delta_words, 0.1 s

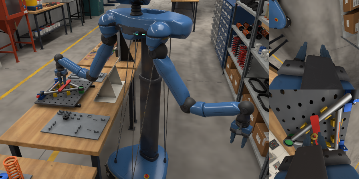R -633 883 1753, -2 100 1, -98 -3 18, 26. L 544 856 944, 1 100 -1, 73 -1 -69, 47. Base. Camera 1028, -1 48 88, 100 2 0

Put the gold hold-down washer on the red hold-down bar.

R left 3 up 3 away 38 tipright 1 close 10 L right 0 B500500500
